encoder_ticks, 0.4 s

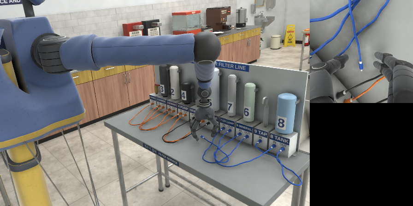R joints 92 45 -120 96 -61 -1 -13, 758 -347 41, 0 1 -100, -88 47 1, 72, tips 0 -48 177, 15 46 178, -15 46 178. Torso joints 860. Camera -225 -1322 788, 52 77 -36, 81 -59 -8
3091,2562,684,3135,1354,2034,1905,72,0,-48,177,15,46,178,-15,46,178,860

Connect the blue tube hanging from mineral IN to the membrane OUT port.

3129,2545,668,3134,1341,2061,1770,72,0,-48,177,15,46,178,-15,46,178,859
